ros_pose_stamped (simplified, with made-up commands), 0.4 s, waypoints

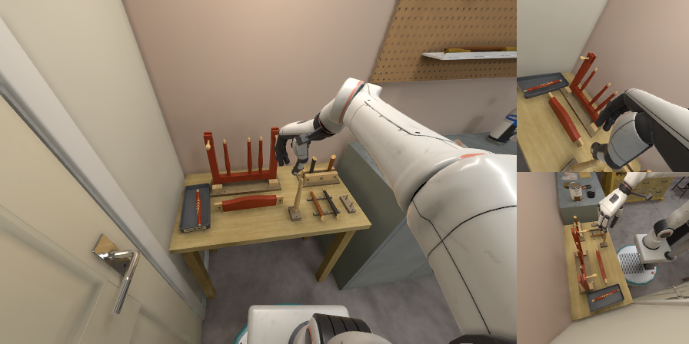R 514 51 284, 5 0 -100, 85 52 4, 36, tips 21 38 177, 34 95 178, 9 95 178, -14 57 93, -30 56 85. Base. Head 0 41. Camera 25 157 680, 75 0 -66, 0 -100 0
pose: {position: {x: 0.5142, y: 0.0508, z: 0.2836}, orientation: {x: 0.491, y: 0.871, z: 0.014, w: 0.021}}
gripper: {position: 0.0360}
thumb: {thumb_x: 0.0212, thumb_y: 0.0378, thumb_z: 0.1766}
index: {index_x: 0.0339, index_y: 0.0951, index_z: 0.1782}
middle: {middle_x: 0.0095, middle_y: 0.0951, middle_z: 0.1777}
ring: {ring_x: -0.0137, ring_y: 0.0572, ring_z: 0.0933}
little: {little_x: -0.0301, little_y: 0.0557, little_z: 0.0848}
base: {forward: 0.0000, left: 0.0000, turn_left: 0.000}
head: {pan: 0.000, tilt: 0.718}

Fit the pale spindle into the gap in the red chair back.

pose: {position: {x: 0.5146, y: -0.0011, z: 0.2484}, orientation: {x: 0.554, y: 0.833, z: 0.005, w: 0.004}}
gripper: {position: 0.0362}
thumb: {thumb_x: 0.0212, thumb_y: 0.0377, thumb_z: 0.1766}
index: {index_x: 0.0333, index_y: 0.0957, index_z: 0.1775}
ring: {ring_x: -0.0137, ring_y: 0.0568, ring_z: 0.0926}
little: {little_x: -0.0299, little_y: 0.0558, little_z: 0.0849}
base: {forward: -0.0001, left: 0.0000, turn_left: 0.000}
head: {pan: -0.001, tilt: 0.718}
